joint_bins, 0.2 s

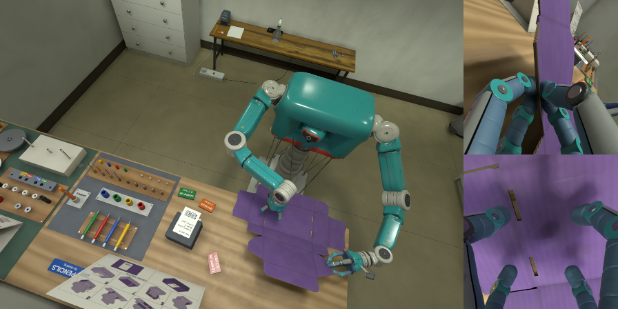R joints 78 28 -64 83 78 -94 30, 496 -70 38, 0 0 -100, 79 61 0, 72, tips 0 -42 123, 42 0 123, 0 43 123, -42 0 123. L joints 46 40 -29 66 -46 43 -84, 658 190 111, 50 -86 -6, -1 -7 100, 0, tips 0 5 123, 9 0 123, 0 -8 124, -7 0 122. Torso joints 362. Base. Camera 920 -202 1077, -51 -12 -85, -36 93 8

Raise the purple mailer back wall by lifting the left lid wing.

117 153 134 146 129 127 137 143 128 128 128 128 128 128 128 128 128 128 128 127 128 128 128 128 128 128 128 0 128 127 128 128 128 128 127 128 128 128 128 128 128 128 128 128
